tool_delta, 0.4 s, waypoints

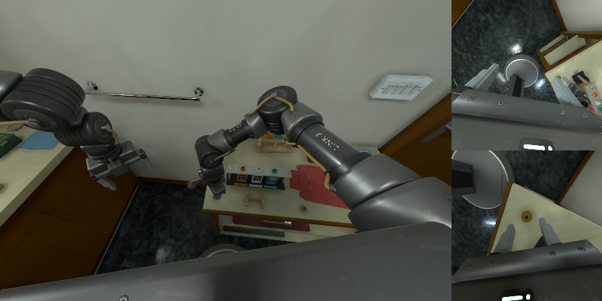R -47 653 274, 0 100 0, -53 0 85, 50. L -304 437 238, 0 100 0, 81 0 58, 110. Camera 1539, 0 79 62, 100 0 0

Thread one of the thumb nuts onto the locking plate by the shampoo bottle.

R500500549500501500493 L500501500
